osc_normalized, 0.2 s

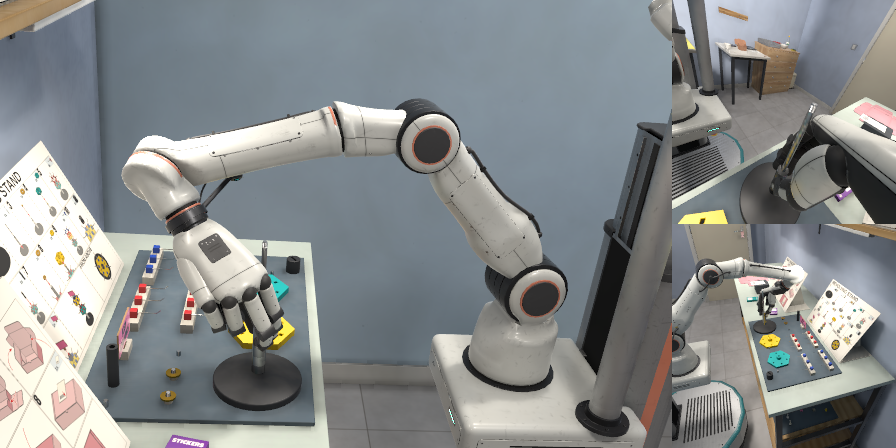R 535 141 111, -29 -16 -94, -53 85 2, 11, tips 22 50 176, 34 81 178, 9 83 177, -14 61 79, -31 59 72. Base. Camera 543 1111 721, -11 -91 -40, -99 8 9

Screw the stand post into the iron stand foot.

[-0.002, 0.003, -0.001, -0.002, 0.004, -0.102, 0.99, 0.000, -0.016, 0.003, -0.003, 0.007, 0.002, 0.000, 0.006, 0.003, 0.000, 0.000, 0.000, 0.000, 0.000, 0.000, 0.000, 0.000, 0.000]
